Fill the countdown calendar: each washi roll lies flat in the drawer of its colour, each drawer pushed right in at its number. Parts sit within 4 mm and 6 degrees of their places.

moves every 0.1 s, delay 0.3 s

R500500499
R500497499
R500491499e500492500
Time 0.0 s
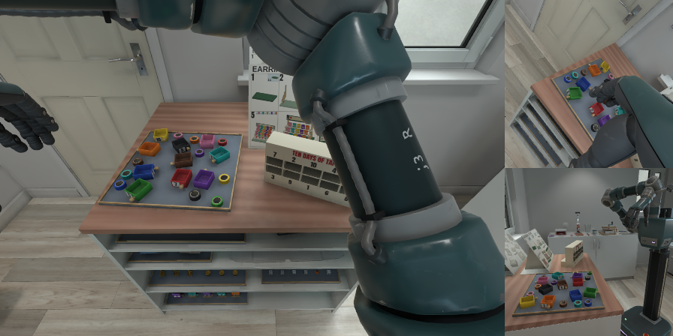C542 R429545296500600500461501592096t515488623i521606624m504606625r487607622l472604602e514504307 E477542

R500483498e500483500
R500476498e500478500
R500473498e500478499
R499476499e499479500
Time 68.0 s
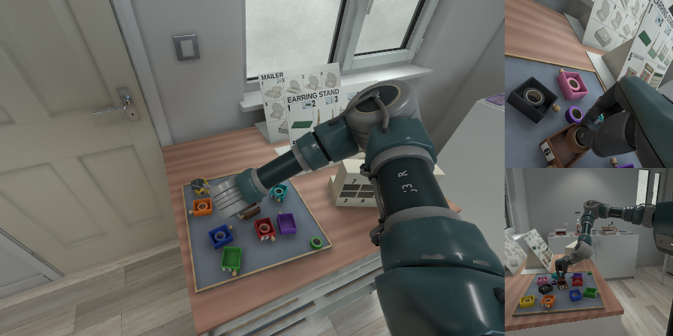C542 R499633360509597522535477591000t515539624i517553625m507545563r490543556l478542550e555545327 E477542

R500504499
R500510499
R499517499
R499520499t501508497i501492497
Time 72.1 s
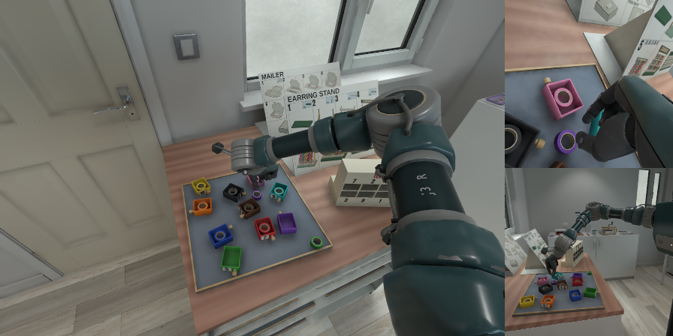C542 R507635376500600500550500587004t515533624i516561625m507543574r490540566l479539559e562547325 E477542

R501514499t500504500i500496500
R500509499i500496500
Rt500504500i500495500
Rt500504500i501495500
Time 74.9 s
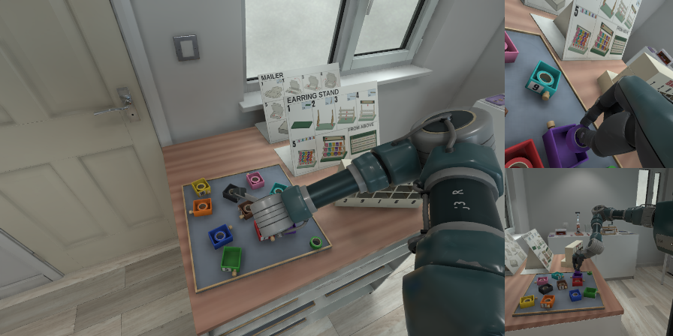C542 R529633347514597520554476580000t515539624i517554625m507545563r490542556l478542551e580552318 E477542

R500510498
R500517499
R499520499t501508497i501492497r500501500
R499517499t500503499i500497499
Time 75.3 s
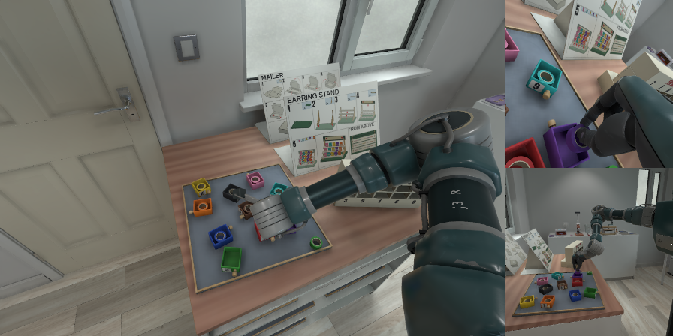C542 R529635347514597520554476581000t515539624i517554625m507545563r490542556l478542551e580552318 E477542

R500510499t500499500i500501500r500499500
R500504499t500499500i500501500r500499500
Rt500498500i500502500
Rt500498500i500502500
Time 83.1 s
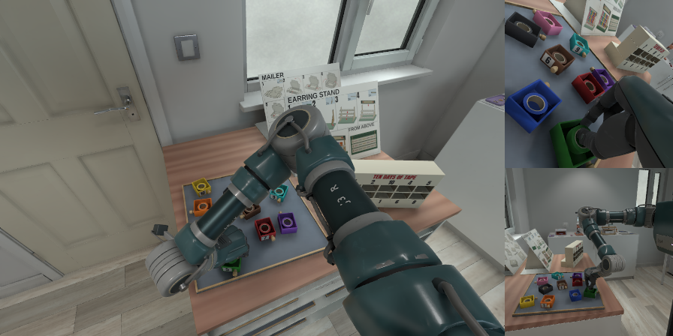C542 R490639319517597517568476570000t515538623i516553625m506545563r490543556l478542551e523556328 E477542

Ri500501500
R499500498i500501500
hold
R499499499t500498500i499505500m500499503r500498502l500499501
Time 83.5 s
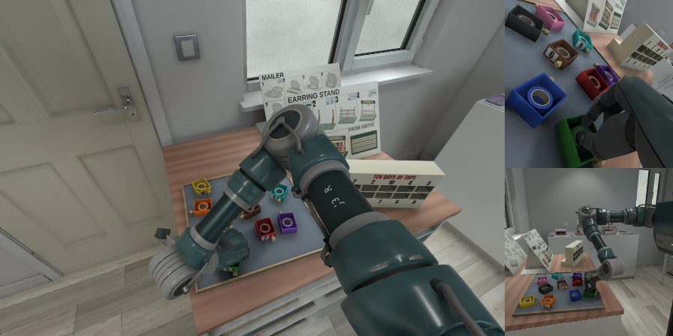C542 R490642319517597517568476570000t515536624i516555625m506545563r490543556l478542551e521555327 E477542

R500496499i499505500m500500504r500498506l501498505
R500492499m500500504l500499504e497487499
R499486499m500498504r500500504l500499503e494477498
R499481499i500501500m500498504r500500503l500500502e497476498
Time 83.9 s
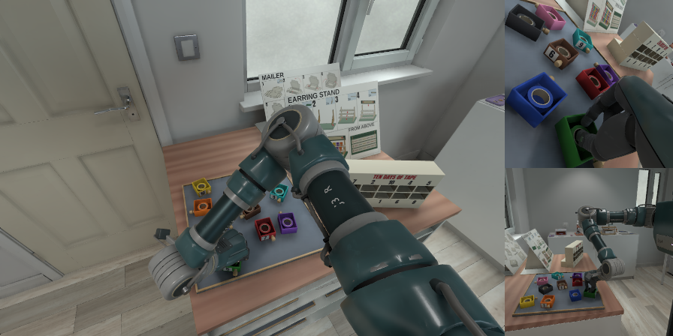C542 R490643319517597516568476570001t515535624i516556625m506544564r490542556l478542551e521556327 E477542

R499481498t501499501m500499504e502484499
R500485498r500500502l500500502
R500492499m500500502r500500502
Rm500501502r500500502l500500502
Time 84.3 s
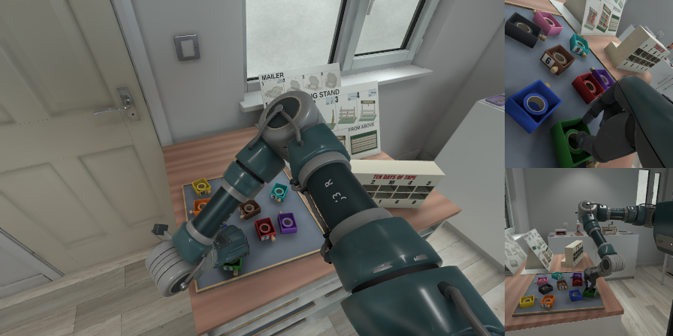C542 R490637319517597517568476570003t515533624i516560625m506542570r490540563l478540556e520548327 E477542

hold
Rl501500501
Ri500501500
Rt499496501i500507502m499500505
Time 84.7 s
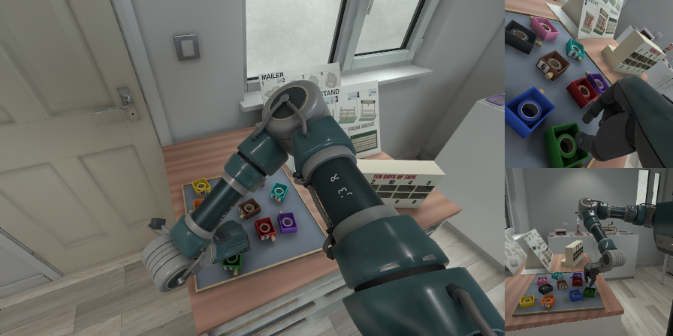C542 R490633319517597516568476570005t515532625i516561625m506543573r490540566l478540558e521545327 E477542

Rt499482502i500520503m499505523
Rt500467501i503533501m498528544
Rt500463497i506534497m499552543l500499501
Rt501473496i506524496m500551525
Ri505512497m503535506
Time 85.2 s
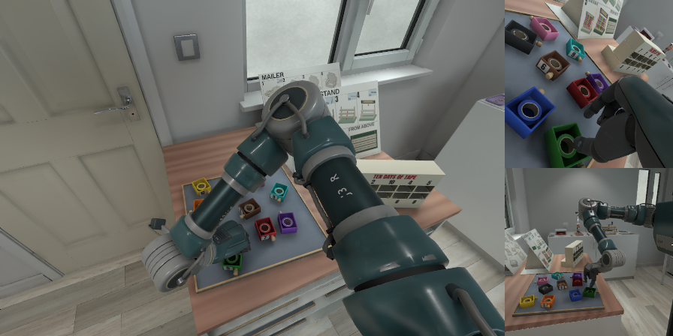C542 R490633319517597517568476570024t514521626i516575628m506545590r490540566l479540559e521545327 E477542

Ri503504499m502517500
hold
hold
hold
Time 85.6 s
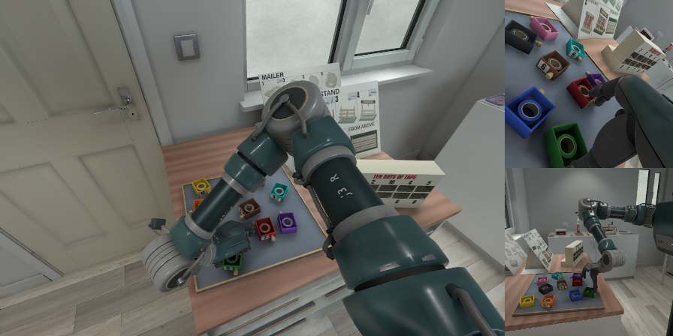C542 R490633319517597517568476570096t515489623i523606624m506602626r490540566l479539560e521545327 E477542

R500499509501499503500t500508502i500497501m500497500
R500499522503497507500t500514502i500492501m500491500
R502500536504495511500t499516501i500489501m500488500
R502500545504493514500t499511500i500488500m500488500
R502500550504491515500t500509500i500489500m500488500e548497502
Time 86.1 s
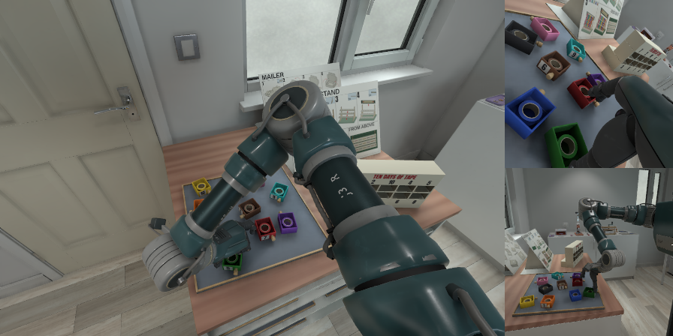C542 R490633320515597517568477570096t516490623i524605625m506606625r490540566l479539560e522545327 E477542

R502500550505491515500t500505500i500490500m500490500e554508501
R502500550504491516500t500506500i500499500m500499500e558518498
R502500550504491516500t500509499i500499500m500499499r500500498l500500498e553515495
R502501550504490516500t500499500m500499500r499500500l501500500
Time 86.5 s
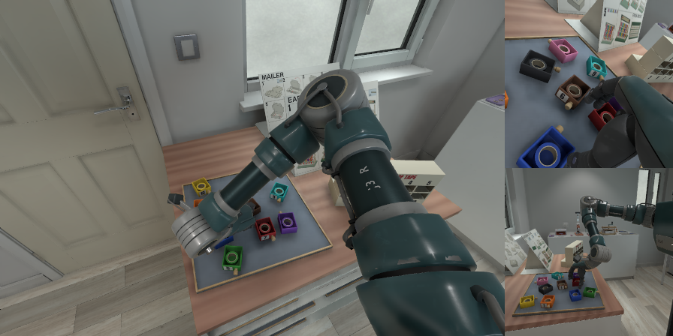C542 R489634338496597522564486575069t515506625i524590626m506591625r490540566l479539560e538542328 E477542

R501501548504490515500t500502500i500496500m500495500r500500499l501500500
R501500539503492512500t500496500i500498500m500498500r500500501l500500501
R501500528502494509500m500499500e521510494
R500499514e514508496
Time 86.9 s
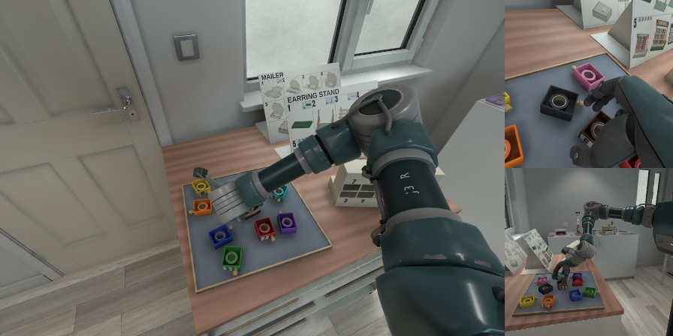C542 R489634360471592525556495583057t515514624i524586626m506586625r490540565l479539559e558547326 E477542

R500499504e504504499
hold
hold
hold
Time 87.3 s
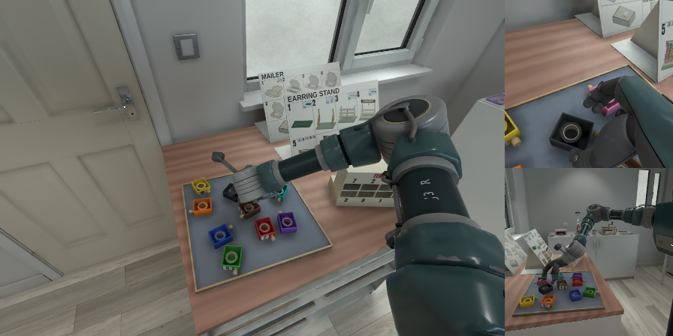C542 R489634373457587524549500587059t515511624i524584626m506584625r490540566l478539559e567550324 E477542

hold
R500502499
R499505499
R499510499
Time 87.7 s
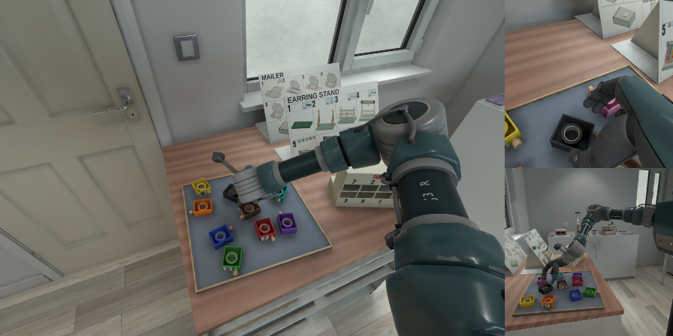C542 R489635373457587524549500587059t515510624i524584626m506584625r490540566l478539560e567551324 E477542

R499514499
R500517498500500501500
R500517498t500503500i500498500m500497500
R500512499t500508500i500492500m500492500
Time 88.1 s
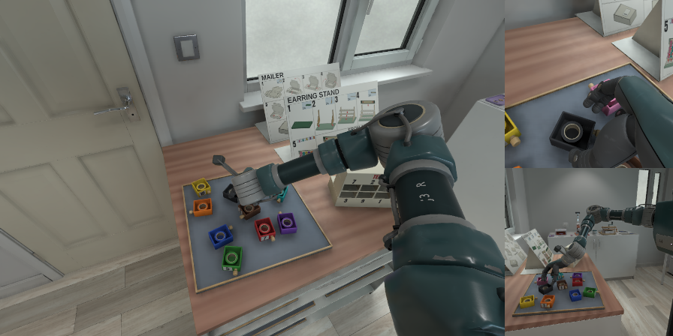C542 R489638373457587524549500587059t515510624i524584626m506584625r490540566l478539560e566552324 E477542

R499507499t500506500
Rt500506500i500498500m500498500
R499501498t501513498i499495499m500495499r500500497l501501498
Rt501521496i499491498m500491497
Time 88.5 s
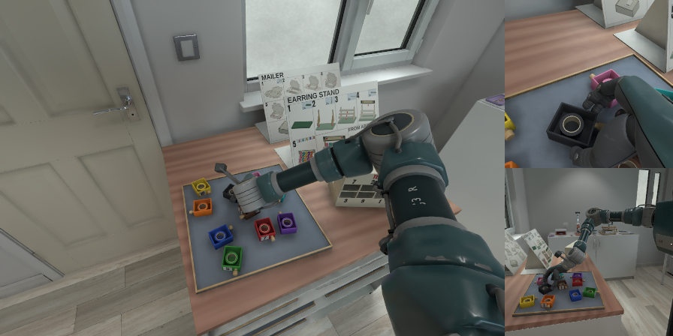C542 R489644373456587524549501587049t515515624i524579626m506579625r490540566l478539560e565556325 E477542

Ri499490498m500489497r500500497l501500497
Rt501520496i499488498m499488497r500500497l500500498
Rl500500498
Rr500500497l500500498
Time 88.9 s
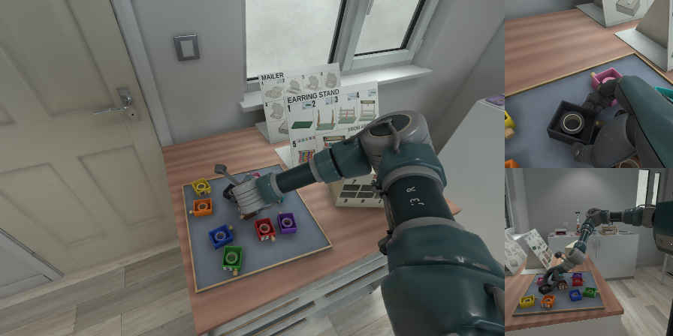C542 R489645373456587524549500587044t515519624i523577625m507577625r490540563l479540557e564557325 E477542

Rm500489498l501501498
R500499499r500501497l501501498
R500495499
R499489499t501521495r500501498l500500498
R499479499
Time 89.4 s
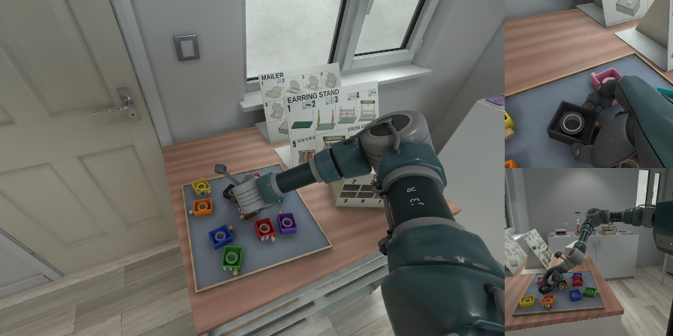C542 R489644373456587524549501587043t515518624i523577625m506577625r490540560l479540554e564557325 E477542

R502473498
R513475494500503500500r499501499l500501499
R525482488500506500500e521488491
R538491483500509500500e531496486
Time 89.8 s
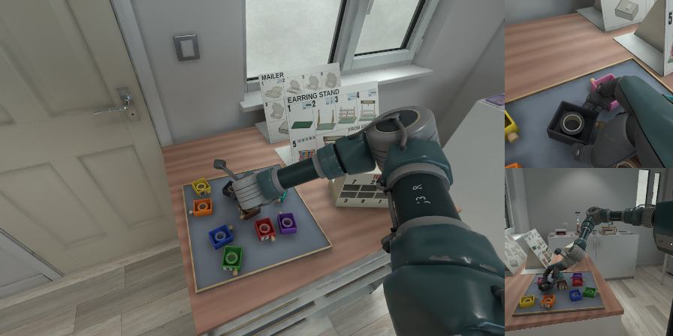C542 R489639373456587524549500587043t515518624i523576625m506577625r490541557l479541552e566555324 E477542

R547497481500510500500r500501499e540509480
R551500480500511500500e543513476
R552500480500512500500e538508475
R551501480500512500500e538506472
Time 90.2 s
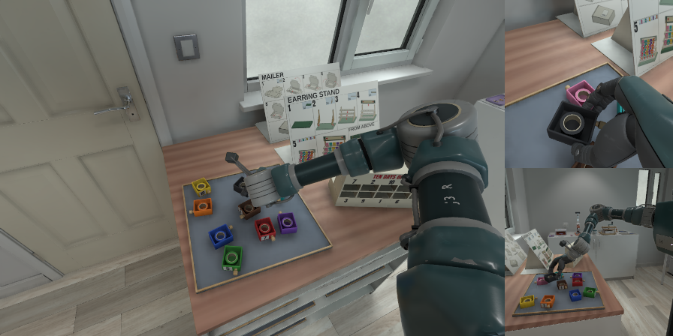C542 R501632368459587528557501582043t515518624i523576625m506577625r490542557l478542551e575550321 E477542

R551500482500512499500
R552500482500512499500
R552500483500512500500
R552501484500512500500
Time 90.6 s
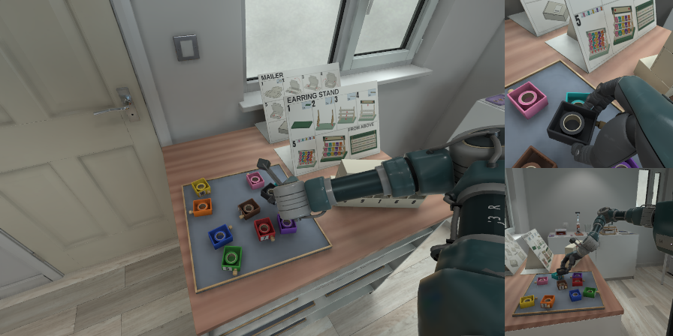C542 R523633361464587535570501571043t515518624i523576625m506577625r490543556l478542551e592554310 E477542

R552501484500511500500
R553500485500511500500
R553499486500512500500
R553500487500512499500
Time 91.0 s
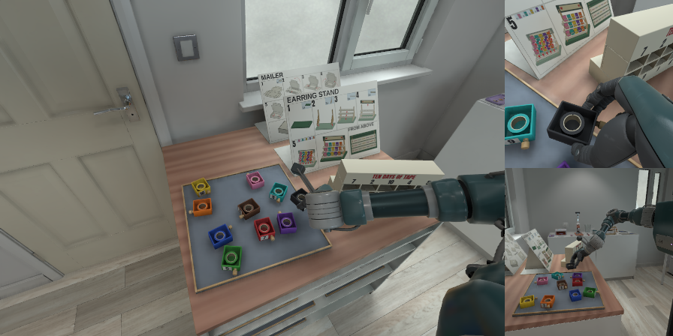C542 R545633355471587540581501558043t515518624i523576625m506577625r490543556l478542551e606556295 E477542

R553500488500512499500e517501458
R553500489501512500500e513498461
R553500490501512500500e511497462
R553500491500512499500e508500465
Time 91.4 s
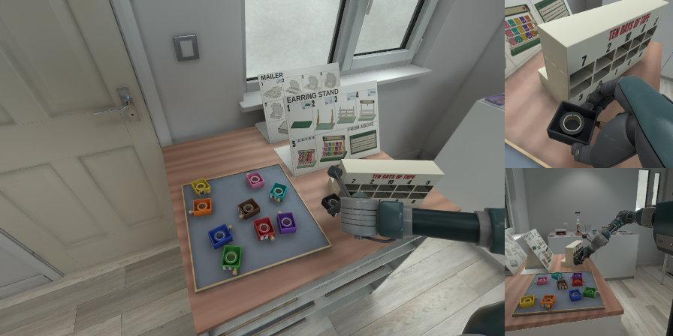C542 R568633350478587544590500544043t515518624i523576625m506577625r490543556l478542551e617558276 E477542

R554499492500512499500
R554500493500512500500
R554500494500512500500
R553500495501512500500e502500479
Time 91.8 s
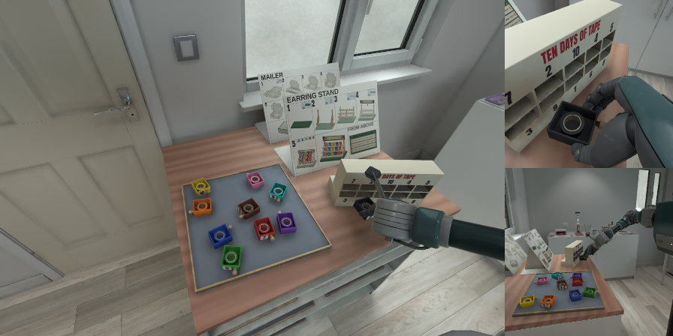C542 R591633346486587548596500527043t515518624i523576625m506577625r490543556l478542551e621558260 E477542

R553499496501512500500e501502484
R551500498500511500500e500502492
R546500501500510499500e500500499
R530500507500507499500i500490499e500500506
